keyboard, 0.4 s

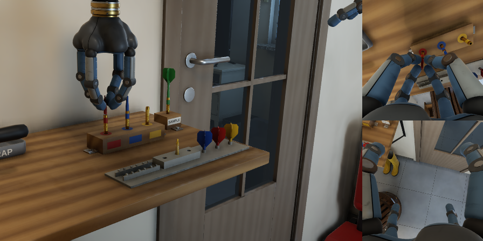R 445 114 1139, -51 77 38, 85 40 33, 195, tips 0 -110 179, 109 0 179, 0 109 179, -109 0 179. L -154 253 1008, 0 100 0, 37 0 93, 15, tips 0 17 179, 18 0 179, 0 -18 179, -18 0 179. Base. Camera 363, 1 28 96, 100 -4 0

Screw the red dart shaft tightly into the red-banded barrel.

L> a1 x10 thumb 0 -5 0 index -5 0 0 middle 0 6 0 ring 5 0 0
